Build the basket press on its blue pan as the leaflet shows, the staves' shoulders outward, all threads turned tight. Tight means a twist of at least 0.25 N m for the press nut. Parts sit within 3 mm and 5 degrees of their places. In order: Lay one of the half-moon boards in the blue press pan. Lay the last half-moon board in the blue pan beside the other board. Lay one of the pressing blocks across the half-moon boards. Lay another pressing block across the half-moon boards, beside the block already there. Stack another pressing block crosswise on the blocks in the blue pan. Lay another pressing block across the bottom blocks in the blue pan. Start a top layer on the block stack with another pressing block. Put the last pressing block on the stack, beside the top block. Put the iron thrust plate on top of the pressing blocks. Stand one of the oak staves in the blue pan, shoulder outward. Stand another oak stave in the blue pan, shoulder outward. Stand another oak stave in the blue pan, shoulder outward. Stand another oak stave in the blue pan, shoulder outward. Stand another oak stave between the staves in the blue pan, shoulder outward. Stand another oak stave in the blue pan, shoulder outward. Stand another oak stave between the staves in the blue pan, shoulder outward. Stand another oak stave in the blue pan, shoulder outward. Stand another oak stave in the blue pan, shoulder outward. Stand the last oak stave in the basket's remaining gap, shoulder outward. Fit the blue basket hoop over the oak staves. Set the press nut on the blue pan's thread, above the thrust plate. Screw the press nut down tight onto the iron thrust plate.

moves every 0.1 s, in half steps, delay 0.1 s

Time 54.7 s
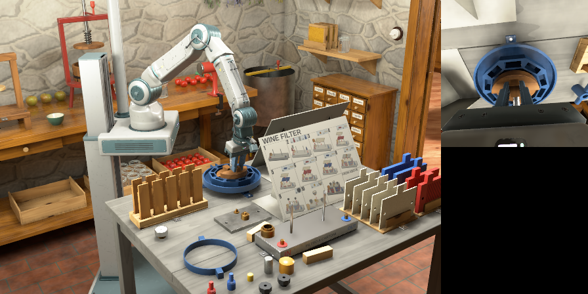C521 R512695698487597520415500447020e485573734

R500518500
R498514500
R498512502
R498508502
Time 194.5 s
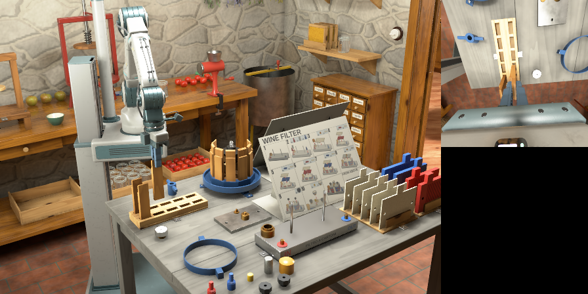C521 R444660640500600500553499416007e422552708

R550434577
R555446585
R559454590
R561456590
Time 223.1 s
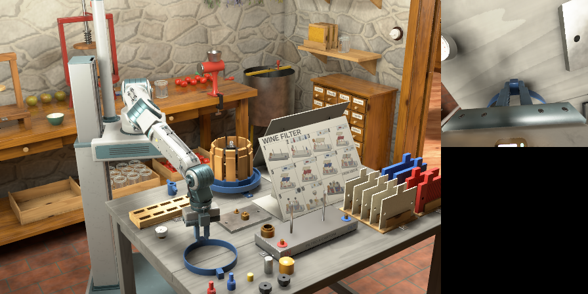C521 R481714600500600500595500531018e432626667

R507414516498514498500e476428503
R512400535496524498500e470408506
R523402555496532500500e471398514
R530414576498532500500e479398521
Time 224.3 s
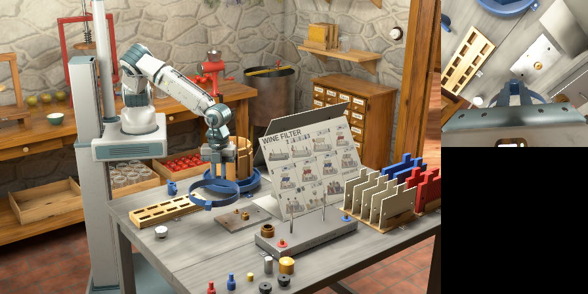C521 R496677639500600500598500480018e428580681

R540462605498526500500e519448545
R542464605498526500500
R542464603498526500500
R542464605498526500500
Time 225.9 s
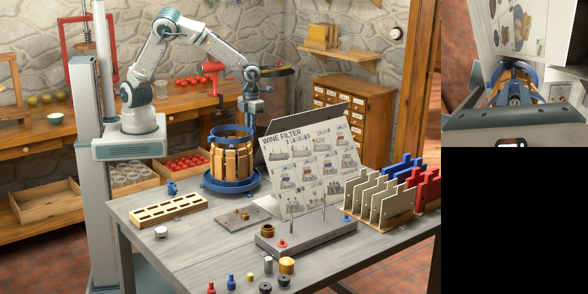C521 R527663718499600500555500417018e452557717

R498498502498500502500
hold
R500498498
R498496498498500502500
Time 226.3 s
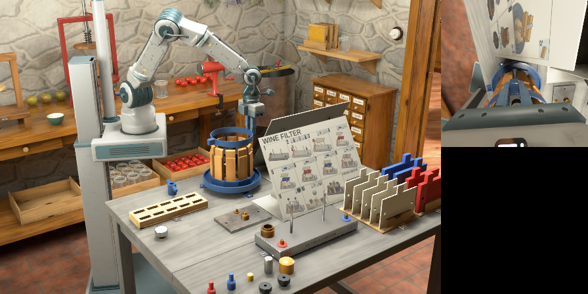C521 R527665719499600500553500415018e453557717

R498498500
R496510500
R496522498
R496530498
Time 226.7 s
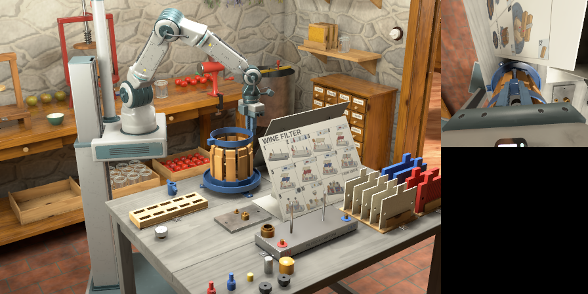C521 R527665719499600499553500415018e454557717

R498534498
R498534500
R498532500
R498524500
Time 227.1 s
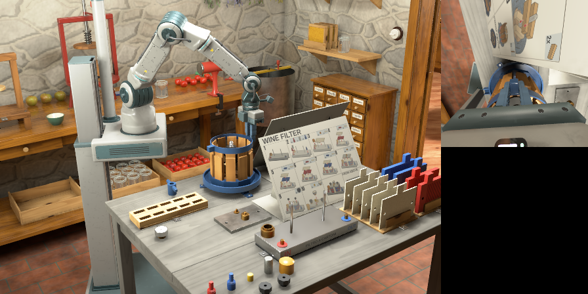C521 R526672718499600500554500416018e456560716

R500514500
hold
R498502500
hold
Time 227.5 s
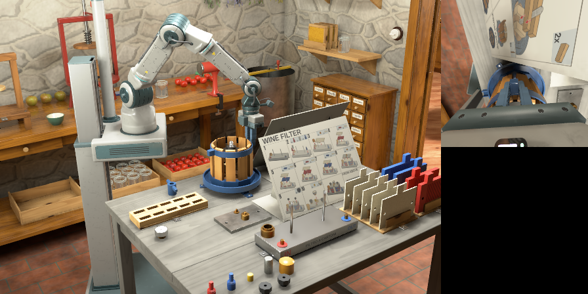C521 R526676718499600500553500415018e458562715

hold
R498504500500500500514
hold
hold
hold
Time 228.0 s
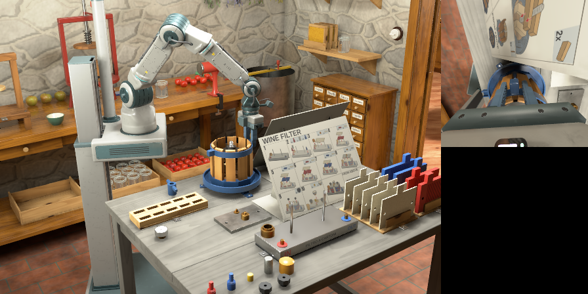C521 R526676718499600500553500415032e458562715

R504486502
R510462505
R506438504500494500500e476480507
R492426502502488498500
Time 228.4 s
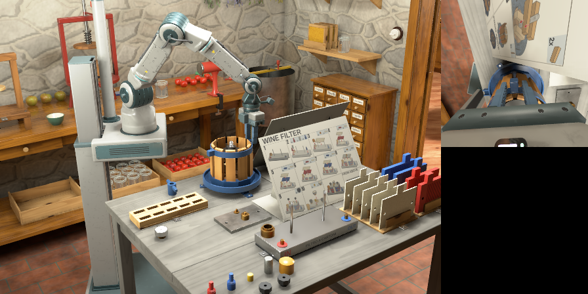C521 R527672719499600500554500416032e457561716

R465434488504478496500
R429452476504470494500
R404474466504468494522
R392488462506468494500
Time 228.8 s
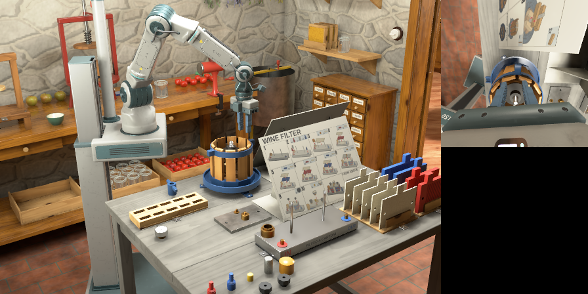C521 R518660716502600502567500426032e446554716

R392500462506470496500e408476493
R392508462506470496500
R392512462506472496500
R392516462506472498500
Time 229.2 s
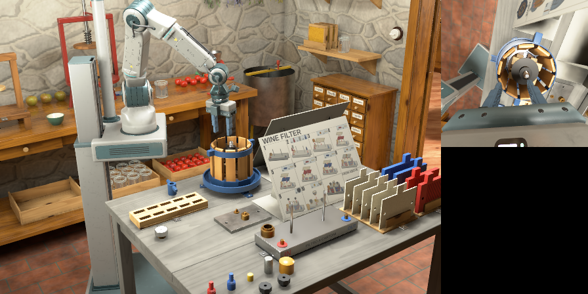C521 R497660708505600506581499441054e427548716

R392520462506472498500
R394526464508472498500
R396534464508470496500
R400544464508468496500e430524462
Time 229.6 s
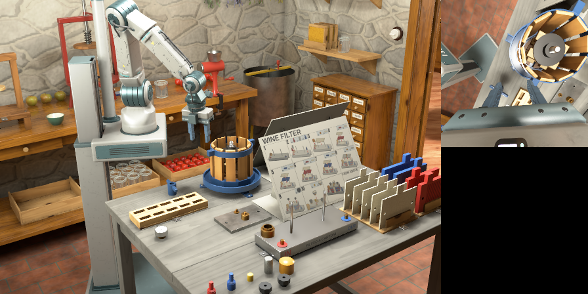C521 R475664700506599512591500458054e412546715

R406554466508468498500e435534450
R412566471508466498500e443544441
R425580476508466498500e458554431
R441594480508466498500e475566422
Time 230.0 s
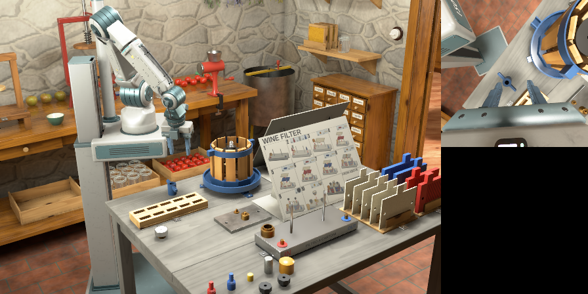C521 R457676694505598518598499480054e399553706

R461594486506470500500e492568425
R478582493504476500500
R490556499502486500500
R498528500500494500500
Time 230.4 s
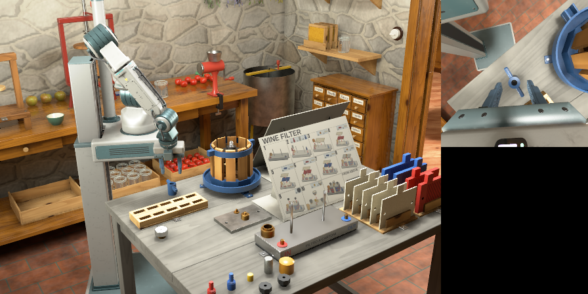C521 R450694691501597524600499499054e395566691

R500506500
hold
hold
R498522496500496500500
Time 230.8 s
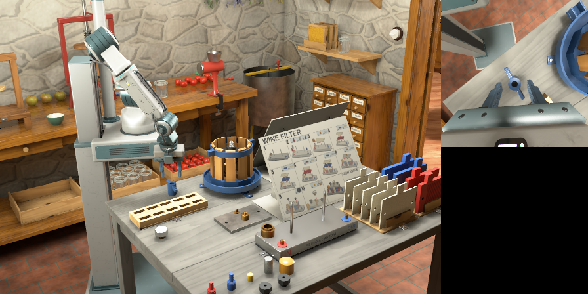C521 R449696691501597523600499500054e397568689

R498544492502492502500
R500556492
R502550496500498500500
R500540500
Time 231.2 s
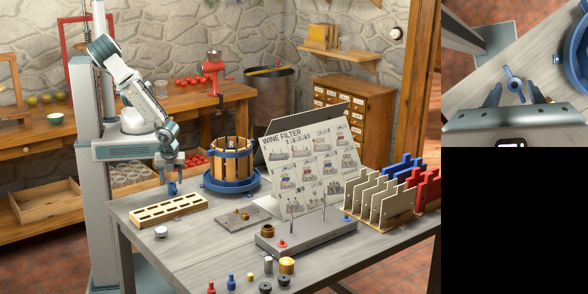C521 R449704690499597524600500504054e399573684

R500528500498500500460
R500514498500500500460
R500504500500500500460
R500502502500500500490
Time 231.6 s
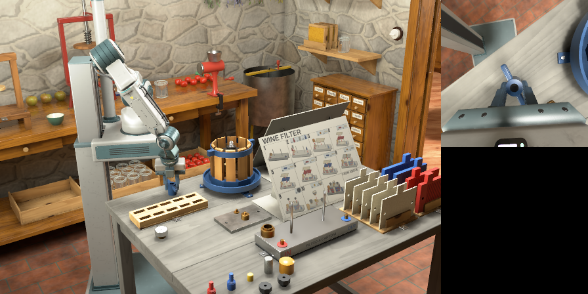C521 R449709690499597524600500504031e402577681

R500496502500500500490
R500470502500500500490
R502438502500502500500
R506406502500506500500
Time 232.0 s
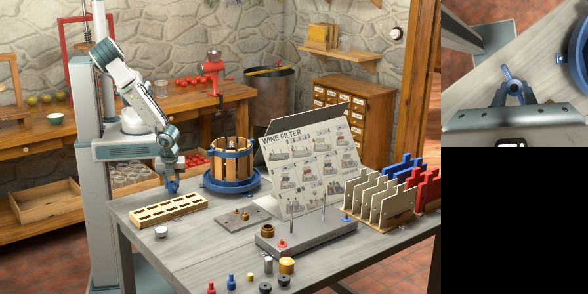C521 R449705690499597524600500503031e401576682

R514392505500510500500e464436560
R526386508500516500500
R535390512500524500500
R551398515500536500500
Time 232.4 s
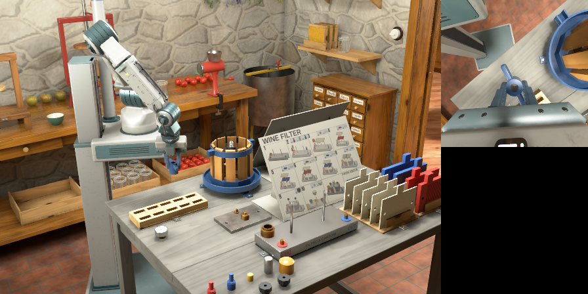C521 R453684691501597523600500495031e395563694

R563406518500546500500
R579418521500554500500
R589430525500562500500
R601444528500570498500
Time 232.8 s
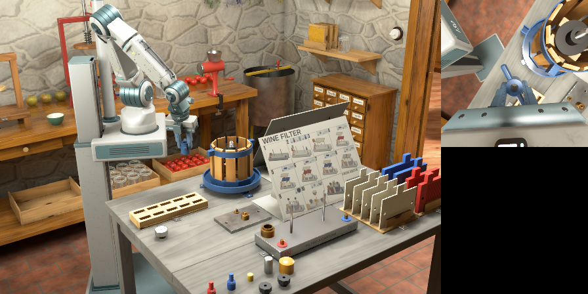C521 R466666695509597521593500463031e399552708

R605456528500574498500
R607464526500576498500
R607472526500576498500
R607478528498576500500
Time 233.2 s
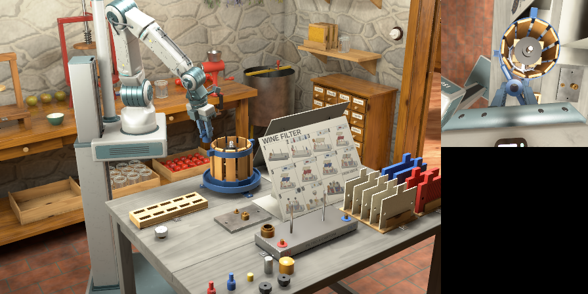C521 R487657701518597515563500422031e411545717

R603486526498572500500
R581506521500558498500
R551524513500540498500
R524522505500520498500
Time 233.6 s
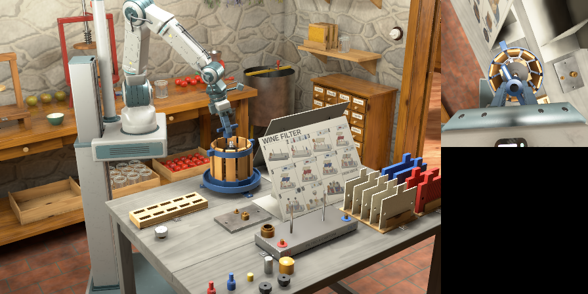C521 R505657706523597505523500403031e425544724

hold
hold
hold
hold
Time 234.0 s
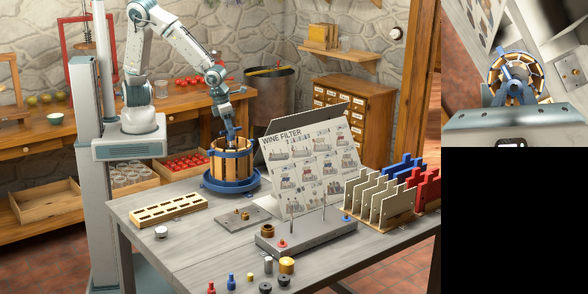C521 R507659706524597504517500402031e429545723

R500504496
R500510494500500502500
R500514494
R500512498
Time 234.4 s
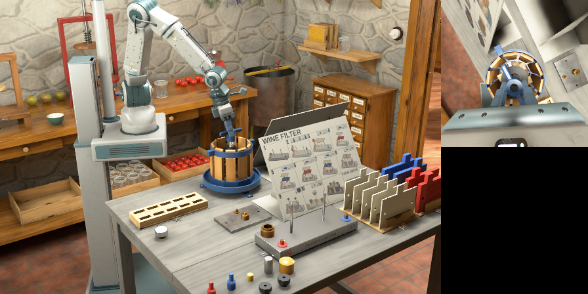C521 R507661706523597504517500401031e429545722

R498510502
R498510500498506498500
R500506498498530500500
R500506498498556500500
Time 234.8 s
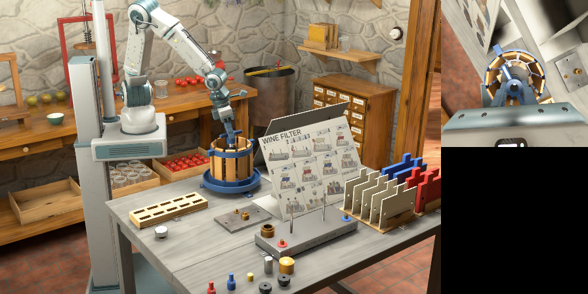C521 R507662706523597504515500401031e431546721

R500504498498572500500
R500504500498576500500
R500504498498578500500
R500504498498572500500
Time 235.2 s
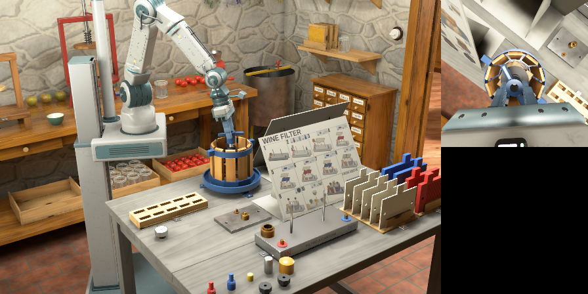C521 R507663706522597493467500406031e435543730

R500504498498548500500
hold
hold
hold
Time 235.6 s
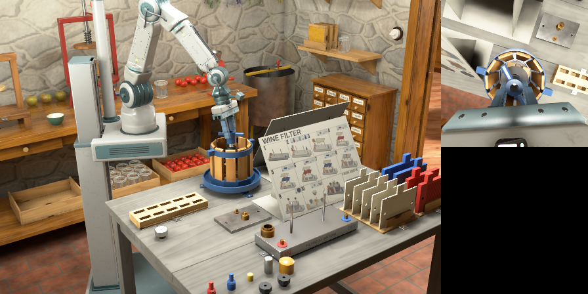C521 R507663706519597487443500418031e438543736

R500504498498500500540
R500502498500500502540
R500502498504500506540
R500502500507500512540
R500500500513500521537e516516469
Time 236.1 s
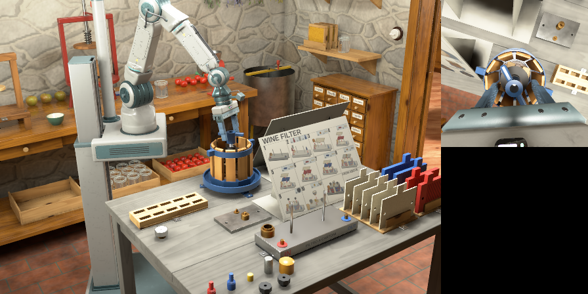C521 R507663706517598488443500418073e438543735

R500498500517500525500
R500496500515500521500
R502498492511498515500
R519500453506488508500
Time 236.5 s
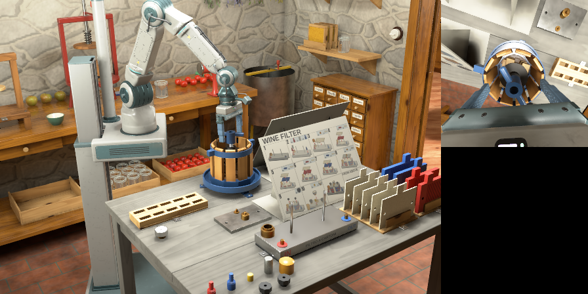C521 R507663705503600497443500418110e442546729

R532502406502478504500
R517502381502472502500
R486502391500470500500
R446500423500470500500
